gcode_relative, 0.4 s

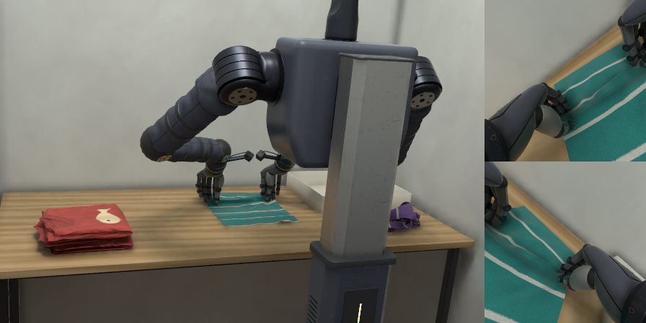R 619 -90 16, 2 4 -100, 100 8 2, 0, tips 16 40 125, 22 53 126, 3 51 125, -13 47 122, -27 49 109. L 610 96 16, 3 -5 -100, -100 4 -3, 21, tips 15 -28 124, 21 -64 125, 4 -64 125, -12 -62 122, -28 -64 109. Base. Camera -1134 630 610, 91 -32 -24, -32 -95 7

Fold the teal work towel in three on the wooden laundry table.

T2 G91 G1 X-2.6 Y0.1 Z0.0 A0.0 B0.0 C0.0 S8.7
T2 M100 (thumb) 0.1 -4.4 0.1
T2 M100 (index) 0.5 5.1 0.1
T2 M100 (middle) 0.0 6.1 0.1
T2 M100 (ring) 0.0 6.3 0.1
T2 M100 (little) 0.6 6.4 0.0
